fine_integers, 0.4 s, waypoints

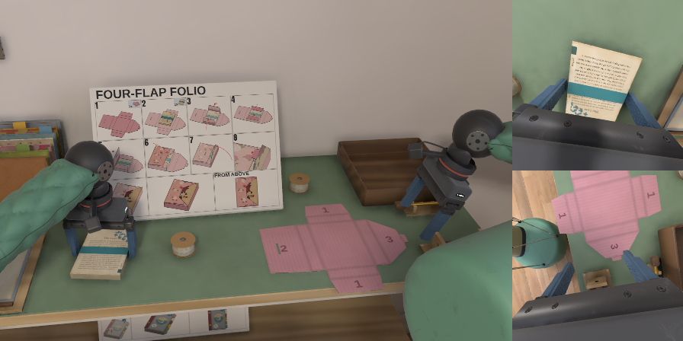R 642 17 102, -5 34 -94, 94 34 7, 90. L 503 639 15, -1 0 -100, -17 99 0, 107. Camera -221 202 733, 83 14 -54, 19 -98 3
64230,1714,10220,-16385,-23610,-3699,9000,50266,63907,1536,2687,-31249,-35,10692

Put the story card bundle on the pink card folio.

64303,1712,10174,-16387,-23612,-3697,9000,50245,63837,2432,2685,-31264,-51,9000
